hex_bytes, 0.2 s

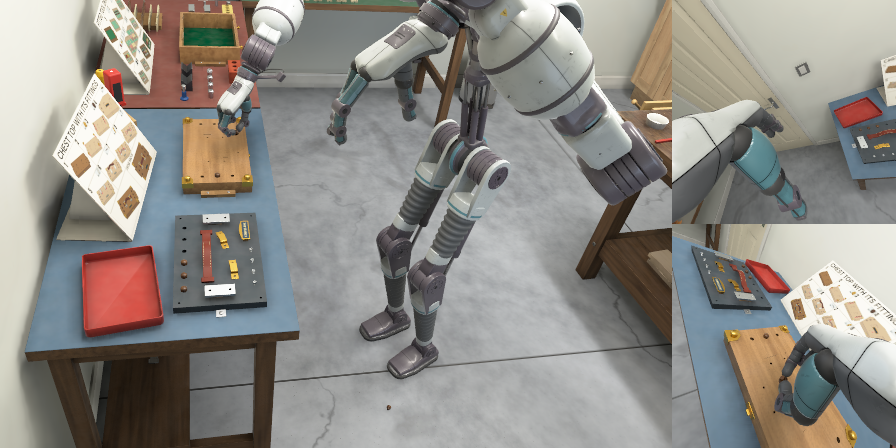R -214 1001 1600, 0 100 1, -66 0 -76, 1, tips 23 41 134, 27 70 136, 9 55 82. L 112 490 859, 0 100 0, 86 0 51, 119, tips 21 14 152, 30 -130 154, 6 -130 154. Base. Camera 1906, 6 64 77, 99 -10 0

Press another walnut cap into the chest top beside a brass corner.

7F57FC80281B64781BFED800800800800800800800800800800800800800800800000800800800800800800800800800800800800
